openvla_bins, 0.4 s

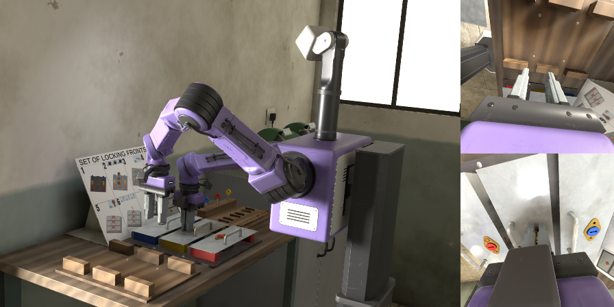R -142 245 1958, -6 98 19, -86 -15 49, 8. L -213 179 1691, -6 98 19, -85 -15 51, 36. Base. Camera 667, 6 -98 -19

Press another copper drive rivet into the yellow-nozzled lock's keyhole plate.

128 121 127 128 128 128 1 128 128 128 128 128 128 97 128 128 128
